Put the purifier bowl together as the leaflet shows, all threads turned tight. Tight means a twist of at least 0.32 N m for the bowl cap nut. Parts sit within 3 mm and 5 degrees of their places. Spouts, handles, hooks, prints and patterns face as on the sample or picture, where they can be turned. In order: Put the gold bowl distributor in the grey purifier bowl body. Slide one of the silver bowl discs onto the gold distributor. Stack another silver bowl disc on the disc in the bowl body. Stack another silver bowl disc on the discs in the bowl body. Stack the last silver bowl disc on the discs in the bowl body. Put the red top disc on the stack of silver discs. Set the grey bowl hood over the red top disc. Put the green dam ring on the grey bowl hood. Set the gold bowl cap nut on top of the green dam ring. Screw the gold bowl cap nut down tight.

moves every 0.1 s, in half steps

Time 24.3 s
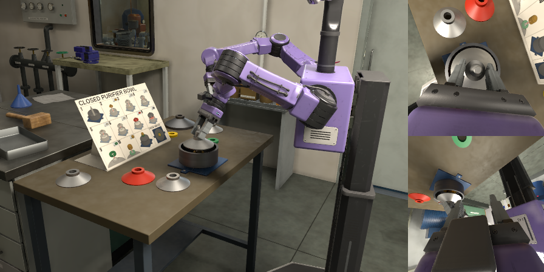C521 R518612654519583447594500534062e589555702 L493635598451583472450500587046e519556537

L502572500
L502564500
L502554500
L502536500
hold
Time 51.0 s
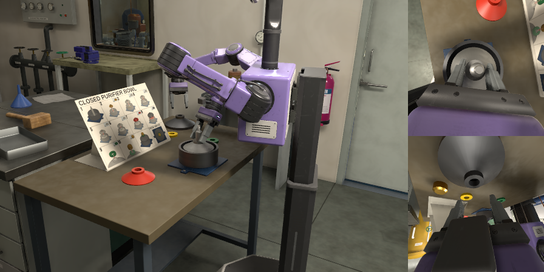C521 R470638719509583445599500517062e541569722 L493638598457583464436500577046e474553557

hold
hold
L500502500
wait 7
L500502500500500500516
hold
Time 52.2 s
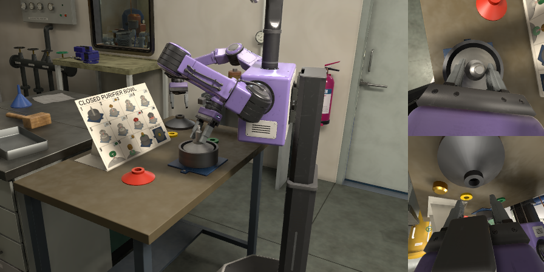C521 R470638719509583445599500517062e541569722 L493638598457583465436500577062e474553557

hold
L500488500500498500500
L502468498500494500500
L502438498500486500500
L500410498500480500500
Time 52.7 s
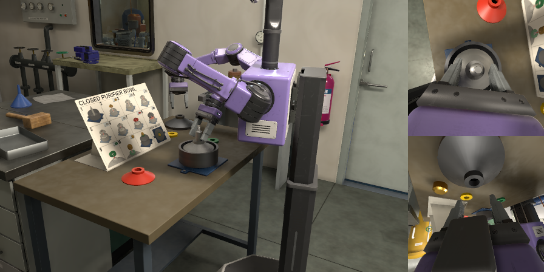C521 R470638719509583445599500517062e541569722 L493635598458583464435500576062e475551556

L496398496500478500500
L490404494500480500500
L471422483500482500500
L441442469498484500500
L412462452498484500500
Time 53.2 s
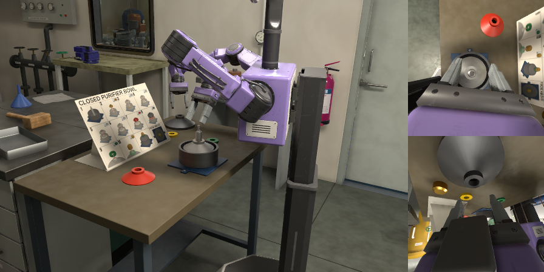C521 R470638719509583445599500517062e541569722 L490616596463583458425500566062e479542546

R500502498 L393482437498486500500
L383498428500488500500
L380510424500492502500
L380516422
L380522422500500502500
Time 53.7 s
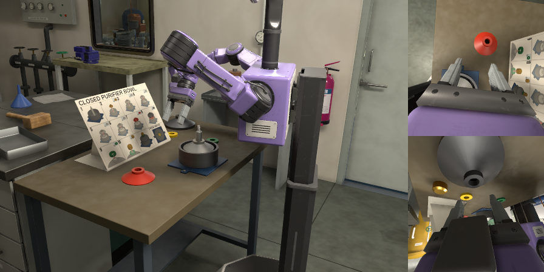C521 R470638718509583445599500517062e541569722 L467615583467583456420500560062e480542528

L382528420500506502500
L382534418500510502500
L390542422498514502500
L403550431498516502500
L425564446498518502500
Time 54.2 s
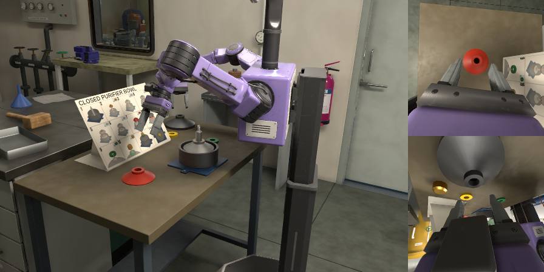C521 R470638718509583445599500517062e541569722 L445621568464583458424500565062e481547514

L444578461500520502500
L465590476500522502500
L483596489500524500500
L494588496500520500500
L498570500500514500500
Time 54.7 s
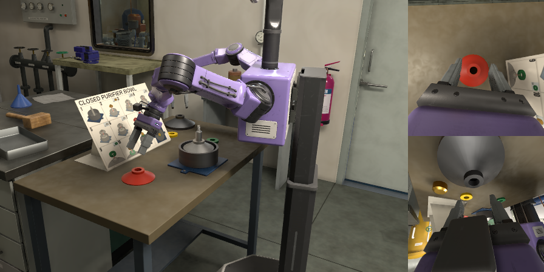C521 R470638718509583445599500517062e541569722 L438637562459583462433500575062e479556510

L500546500
hold
hold
hold
hold
